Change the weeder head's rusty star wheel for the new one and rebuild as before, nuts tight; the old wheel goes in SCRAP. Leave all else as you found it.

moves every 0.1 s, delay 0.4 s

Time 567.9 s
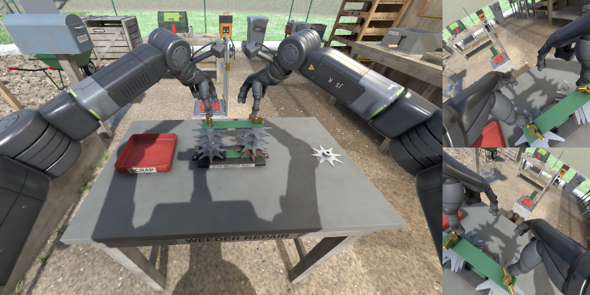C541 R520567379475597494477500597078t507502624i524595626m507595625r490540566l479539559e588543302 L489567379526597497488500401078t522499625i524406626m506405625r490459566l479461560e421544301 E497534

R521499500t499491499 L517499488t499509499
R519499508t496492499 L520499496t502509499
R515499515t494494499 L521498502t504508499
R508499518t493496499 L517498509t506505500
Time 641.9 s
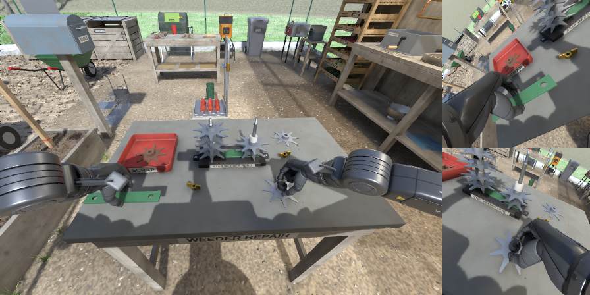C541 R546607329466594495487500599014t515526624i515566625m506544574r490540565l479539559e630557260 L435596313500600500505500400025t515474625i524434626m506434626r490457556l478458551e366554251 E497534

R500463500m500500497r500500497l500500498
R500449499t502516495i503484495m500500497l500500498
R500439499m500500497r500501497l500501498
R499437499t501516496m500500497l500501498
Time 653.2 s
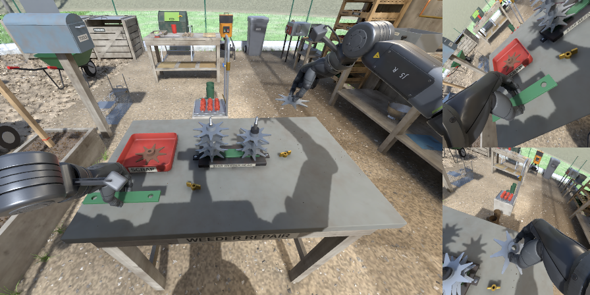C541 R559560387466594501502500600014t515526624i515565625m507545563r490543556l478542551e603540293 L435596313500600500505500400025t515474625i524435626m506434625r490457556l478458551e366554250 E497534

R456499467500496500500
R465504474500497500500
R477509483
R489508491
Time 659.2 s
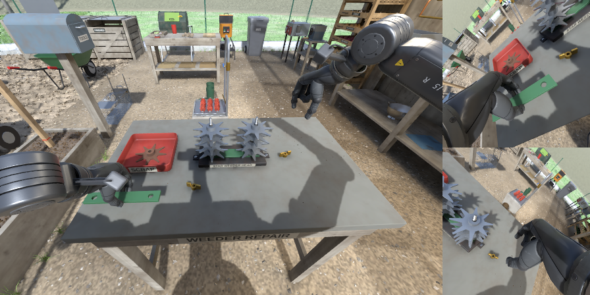C541 R559562366495600498472500596036t514512625i517583627m504543584r490540566l479539560e613539284 L435596313500600500505500400025t515474625i524435626m506434625r490457556l478458551e366554251 E497534

Rm499507499
R500501499t500503501i500498500m500495500 L500494499t504480494m500508497
R500509498t500509502i500493500m500487501 L500484499
R500518498t500511501i500492499m500488500 L501469500
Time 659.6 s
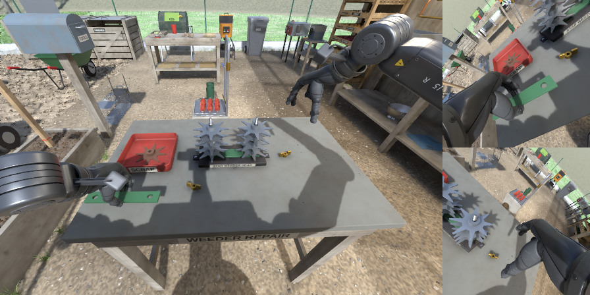C541 R559562366495600498472500596096t515489623i523604625m507599626r490540566l479539560e613539284 L435596313500600500505500400025t514474625i524435626m506433626r490457556l478458551e366554251 E497534

R501523499t500512501m500488500 L504454502
R501524499t500510500i500493499m500488500 L509445505
R501525499t500510500i500489500m500488500 L516444509
R500526499t500510500i500487500m500488500e504507496 L524448514e520474537
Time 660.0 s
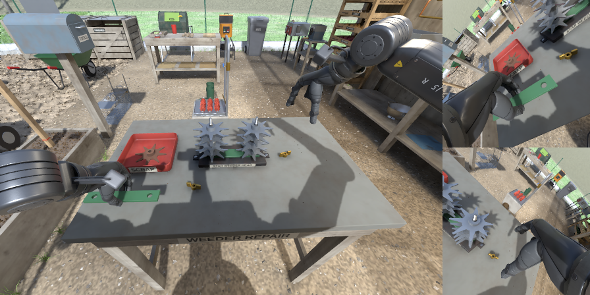C541 R559563366495600498472500596092t515491624i523598627m506599625r490540566l479539560e614540284 L435594313500600500505500400025t515474625i524435626m506433626r490457556l478458551e366553251 E497534

R500526499t500509500i500488500m500488500 L532456520
R501525499t500509500i500488500m500489500 L538464525
R501525498t500509500i500490500m500495500 L544475529
R501524499t500510500i500495500m500496500 L546484531
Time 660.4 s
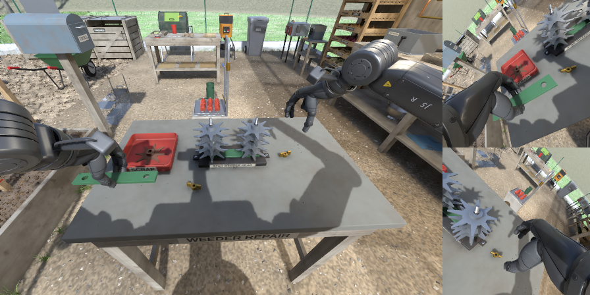C541 R559573366495600498472500596065t515505625i523587625m506583626r490540566l479539560e615544283 L438575315500600500505500400025t515474625i524434626m506433626r490457556l478458551e370547258 E497534

R500525499t500501500 L547491532
R500525499t500506499i500496500m500495499r500500499l500500499 L548494532e545489534
R499523498i500499500m500499500r500499500l500501500 L548496532e547489530
R500519498t500507498i500498499m500498499r500500499 L547497532e547491526
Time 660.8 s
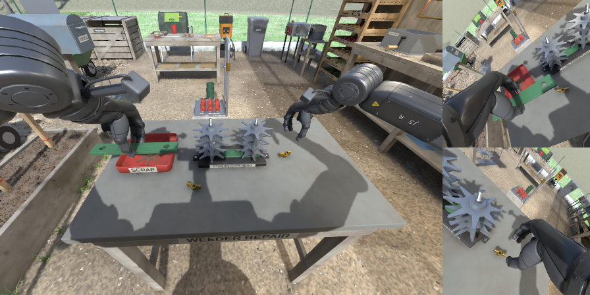C541 R559584366495600498472500596039t515517625i523571625m506570626r490540566l479539560e616547282 L452561325500600500505500400025t515474625i524434626m506433626r490457556l478458551e383538276 E497534

R499509499501499500500t500501500i500501500m500502500r500500501l500500501 L548497532
R499503499 L548498532
L547497532
L547497533
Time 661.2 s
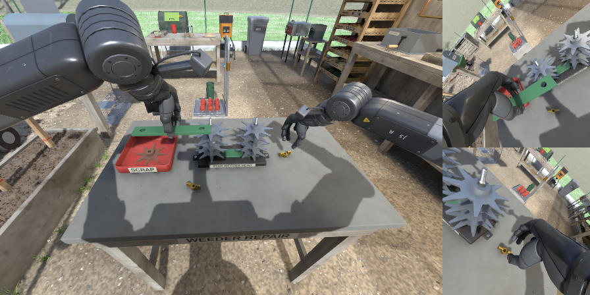C541 R559594366495600498472501596028t515524624i523567625m506566625r490540566l479539559e617551281 L471559338499600499505499400025t515474625i524434626m506433626r490457556l478458551e400533290 E497534

Rl500500499 L547497533
L542500529e553497506
L529509520
L514514510
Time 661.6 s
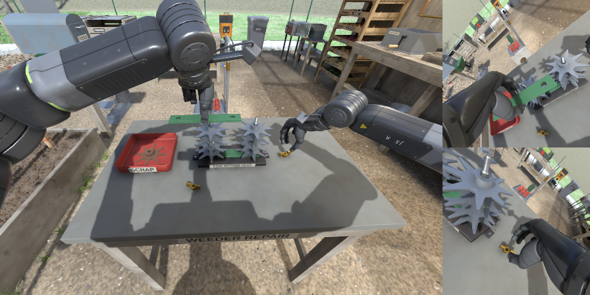C541 R559597366495600499471500596028t515525624i523568625m506568625r490540567l479539560e617552281 L491558351499600499505499400025t515474625i524434626m506433626r490457556l478458551e421531298 E497534

L503511503
L499503501
hold
hold
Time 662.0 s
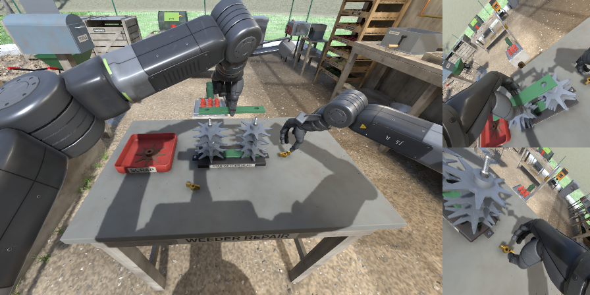C541 R559597366495600499471500596029t515525624i523568625m506568625r490540567l478539559e616552281 L507560363499600499505499400025t515474625i524434626m506433626r490457556l478458551e440531301 E497534

L499498498
hold
Lt504480494m499509496
L498500499500499501500
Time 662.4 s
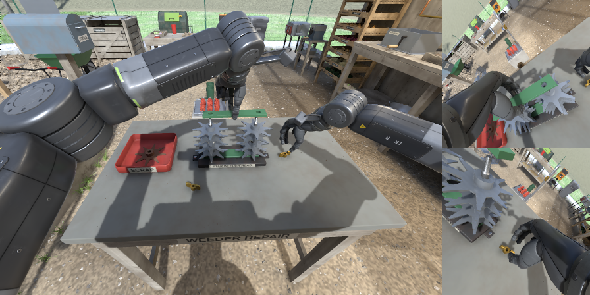C541 R559597366495600499471500596029t515525624i523568625m506568625r490540567l478539559e617552281 L509563364500600500505500400025t515474625i524434626m506433626r490457556l478458551e442533302 E497534

L498504499500498502500
L499511499
L499514499
L498514499
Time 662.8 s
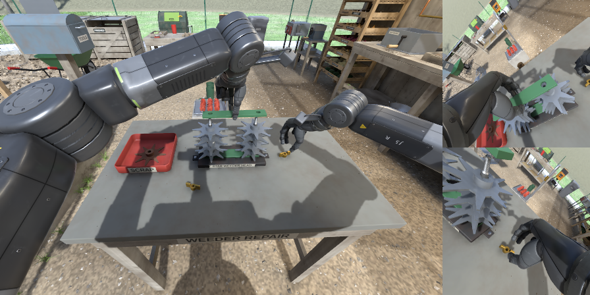C541 R559597366495600499471500596029t515525624i523568625m506568625r490540567l478539559e617552281 L509563364500600500505500400025t515474625i524434626m506434626r490457556l478458551e441533302 E497534

L498511499t501479494m500507498
L498511498
L500508498500500500500
L499503499
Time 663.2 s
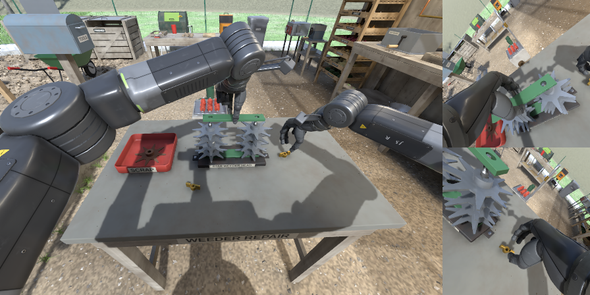C541 R559597366495600499471500596029t515525624i523568625m506568625r490540567l478539559e617552281 L509567364498600500506500400025t517474625i524434626m506434625r490457556l478458551e442535302 E497534

hold
hold
L499499498t502487497i498508498m500506498
Lt500497500i500502500m500501500
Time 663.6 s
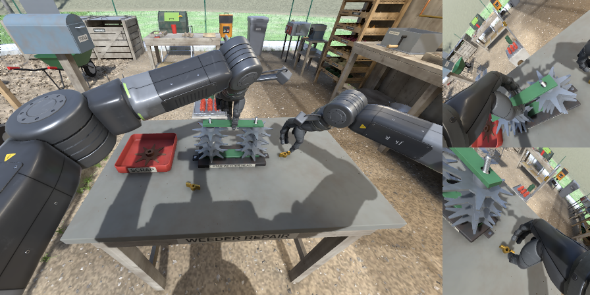C541 R559597366495600499471500596029t515525624i523568625m506568625r490540567l478539559e617552281 L508572364498600500507500400025t515474625i524434626m506434626r490457556l478458551e441537303 E497534

Lt500501500i500499500m500499500
Lt500501500i500499500m500499500
Lt500502500i500498500m500498500
L499499499t500502500i500498500m500498500
Lt500506499i500493499m500494499r500501502l500501501
Lt500507499i500492499m500493499r500500504l501503503
Lr500501504l500501504
Lt500502500i499498500r500503504l500501503
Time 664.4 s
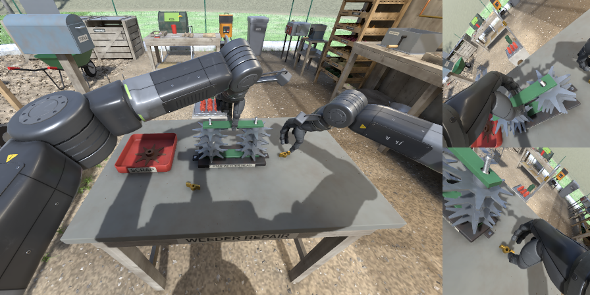C541 R559597366495600499471500596029t515525624i523568625m506568625r490540567l478539559e617552281 L508573364498600500507500400030t515476625i524431626m506431626r490457556l478458551e441538303 E497534

L499496499r500503504l500501506
L499485499r500501505
L497474496500501500500e502485497
L490466488500503499500r500500502e488482495
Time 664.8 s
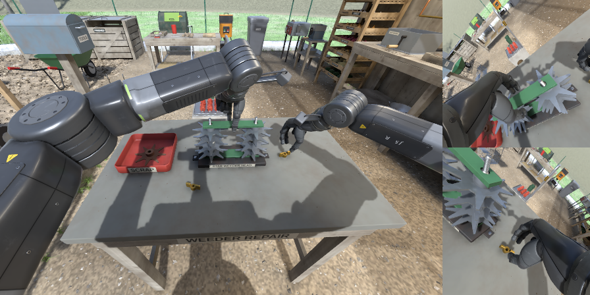C541 R559597366495600499471500596029t515525624i523568625m506568625r490540567l478539559e617552281 L508573364497600500507500400043t515482624i524424625m506424625r490457559l478460553e441538303 E497534

L480468478500505499500t500496500i500504500m500504500r500500501
L469480468500508498500t500495500i500505500m500505500
L463494462500511497500i500505500m500505500
L460500458499512497500t500496500i500505500m500505500
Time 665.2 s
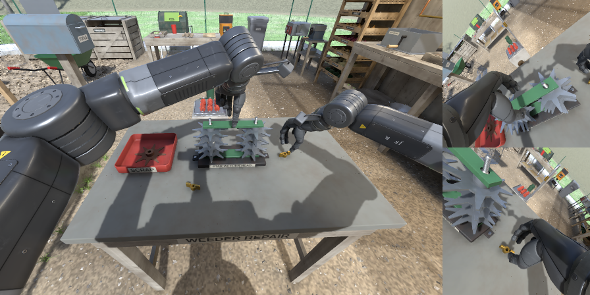C541 R559597366495600499471500596029t515525624i523568625m506568625r490540567l478539559e617552281 L508567363497600500506500400044t515483624i523424625m506424625r490460565l478461559e441535302 E497534

L461501457499512497500t500496500
L461501456499511498500e446508480
L463507458499511498500t500501500
L468519465499510498500t500499500i500499500
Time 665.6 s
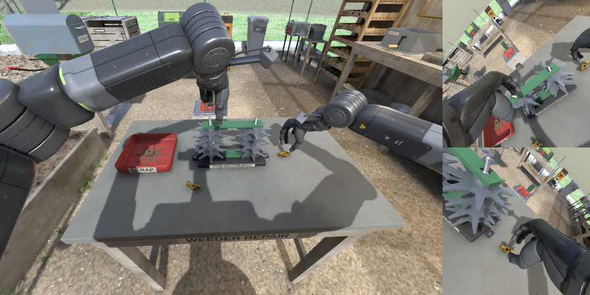C541 R559597366495600499471500596029t515525624i523568625m506568625r490540567l478539559e617552281 L496560351501600501494501400034t515478624i523429625m506429625r490460566l478461559e425532300 E497534

L475535473499508498500i501500500
L485547484t500499500
L493554493
L499555498e493528497
